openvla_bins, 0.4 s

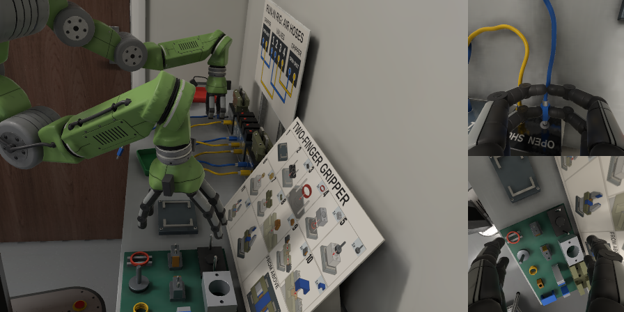R -97 123 798, 2 83 56, 98 10 -18, 126, tips 18 -74 147, 18 74 147, -18 74 147, -18 -74 147. L -67 -129 1465, -7 94 33, -18 -34 92, 0, tips 19 8 130, 18 -7 130, -18 -12 129, -18 11 129. Base. Camera 642, 10 -87 -49

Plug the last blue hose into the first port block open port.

128 128 128 128 128 128 255 128 128 128 128 128 128 128 128 128 128 128 128 135 128 129 128 128 128 0 128 128 128 128 128 128 128 128 128 128 128 128 128 128 128
